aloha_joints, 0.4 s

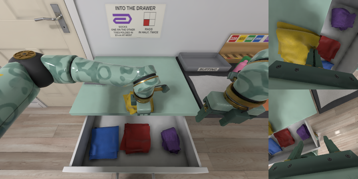R joints 144 67 -123 141 -110 96 -130, 380 -264 858, 0 0 -100, -18 -98 0, 69. L joints 106 8 -97 103 -129 99 -22, 464 -34 781, 9 -1 -100, -99 -5 -9, 3. Torso joints 164. Base. Head 0 49. Camera 229 0 1192, 66 0 -75, 0 -100 0
[1.843, 0.139, -1.700, 1.790, -2.257, 1.734, -0.388, 0.03, 2.505, 1.171, -2.148, 2.466, -1.923, 1.682, -2.262, 0.63, 0.164, 0.000, 0.000, 0.000, -0.001, 0.850]

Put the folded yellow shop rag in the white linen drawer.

[1.828, 0.159, -1.722, 1.923, -2.289, 1.738, -0.316, 0.05, 2.505, 1.170, -2.148, 2.466, -1.924, 1.682, -2.261, 0.63, 0.164, 0.000, 0.000, 0.000, -0.001, 0.849]
